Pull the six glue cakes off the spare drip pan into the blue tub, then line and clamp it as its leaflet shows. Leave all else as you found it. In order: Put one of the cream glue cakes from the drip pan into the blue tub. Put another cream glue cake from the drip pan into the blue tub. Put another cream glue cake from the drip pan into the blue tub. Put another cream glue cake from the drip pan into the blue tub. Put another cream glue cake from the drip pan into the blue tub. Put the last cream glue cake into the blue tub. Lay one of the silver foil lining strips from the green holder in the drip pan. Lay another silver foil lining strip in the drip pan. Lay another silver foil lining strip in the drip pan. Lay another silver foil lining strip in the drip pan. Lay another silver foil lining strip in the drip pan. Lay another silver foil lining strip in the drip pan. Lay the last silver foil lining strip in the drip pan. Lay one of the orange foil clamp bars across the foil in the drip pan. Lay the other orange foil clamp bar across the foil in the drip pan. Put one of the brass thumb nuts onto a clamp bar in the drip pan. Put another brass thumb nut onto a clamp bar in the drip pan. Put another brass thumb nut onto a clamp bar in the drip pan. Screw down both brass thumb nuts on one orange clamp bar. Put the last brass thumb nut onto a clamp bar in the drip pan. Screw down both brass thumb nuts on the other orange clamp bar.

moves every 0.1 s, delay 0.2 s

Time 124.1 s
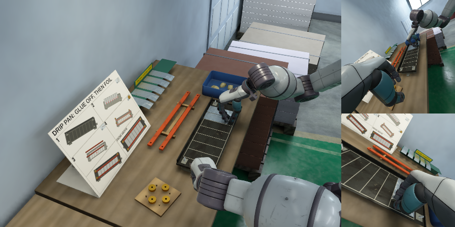C539 R564724521507600495412508546001t521546653i529567654m506568654e664723573 L524698405497598517520517403034t521469653i530415655m506415654e621623316

R506502498t500487500i500514500m500510501
R504503498t500483500i500516499m500510501
Rt500482500i499516499m500510501
Rt500495500i500509500m500505500
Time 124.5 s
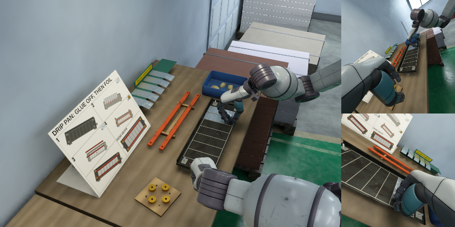C539 R566724520507600495411508546015t522541652i530576654m506575653e664723573 L524698405497598517520517403034t521469653i530415655m506415654e622623316

Rt500503500i500505501
Rt500506501i500502502m500502501
R501501500t500500501i500505502m500505501
R505501498500498499500m500504500
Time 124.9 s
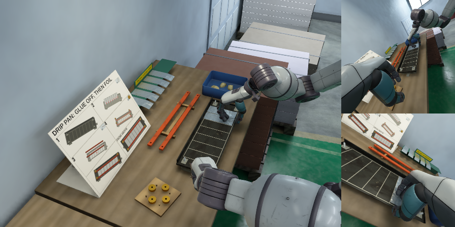C539 R566724520507600495411509546032t521531653i529585653m506582654e664724573 L524698405497598517520517403034t521469653i530415655m506415654e622623316

R510501496499497498500i501506501
R512501494499496497500
R509502496500496497500i501499500
R492502503i500497500
